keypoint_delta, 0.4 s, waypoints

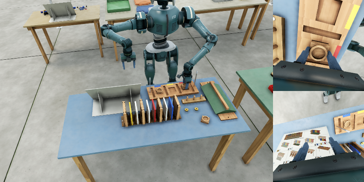R -107 892 1198, 0 100 0, 99 0 15, 70. L 373 1154 1241, 0 100 0, -15 0 99, 57. Base. Camera 1203, -4 69 72, 100 5 0

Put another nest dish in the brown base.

R500500500 L499505501502499490499499509 B500500500
